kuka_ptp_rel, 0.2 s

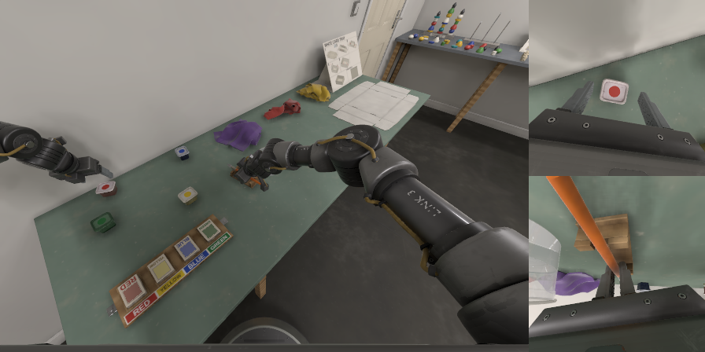R joints 81 -6 -122 56 -21 -11 -80, 698 99 29, 52 43 -73, -78 60 -20, 10. L joints 93 62 -114 71 -48 -3 -63, 611 611 94, 41 11 -91, 27 -96 0, 79. Torso joints 763. Base. Head 0 48. Camera 129 0 637, 67 0 -74, 0 -100 0

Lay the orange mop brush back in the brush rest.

R: PTP_REL {A1 0.00, A2 0.13, A3 0.02, A4 0.12, A5 0.00, A6 0.03, A7 -0.06}
R: GRIP(26.3)
L: PTP_REL {A1 0.08, A2 0.06, A3 0.01, A4 0.15, A5 -0.07, A6 -0.08, A7 0.04}
